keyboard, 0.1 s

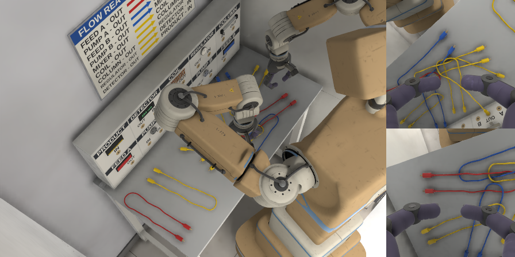R 216 1203 866, 12 99 -7, -84 6 -54, 22, tips 0 -20 130, 0 19 131. L 59 1158 610, -1 100 6, -96 0 -26, 22, tips 0 20 130, 0 -19 130. Base. Camera 1390, -7 86 50, 100 9 0

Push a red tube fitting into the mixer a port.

R> f18 w10 i2 e12 x1
